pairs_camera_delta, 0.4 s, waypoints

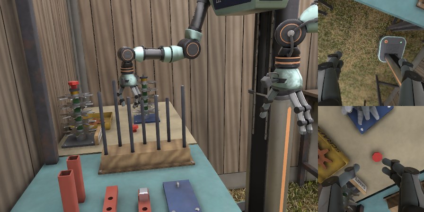R -143 -10 1195, 3 96 27, 90 9 -44, 52, tips 0 -35 145, 12 34 147, -12 34 147. L 349 39 699, 5 96 26, -36 -22 91, 126, tips 0 75 145, 12 -74 147, -12 -74 147. Base. Camera 422, -5 -97 -25

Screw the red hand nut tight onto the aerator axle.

R: position x=+16 y=+74 z=-1 rotation rx=-1.5 ry=-22.7 rz=-7.3 grip=+1 thumb thumb_x=+0 thumb_y=+0 thumb_z=+0 index index_x=+0 index_y=+0 index_z=+0 middle middle_x=+0 middle_y=+0 middle_z=+0 | L: position x=+0 y=+0 z=+0 | base forward=+0 left=+0 turn_left=+0.0
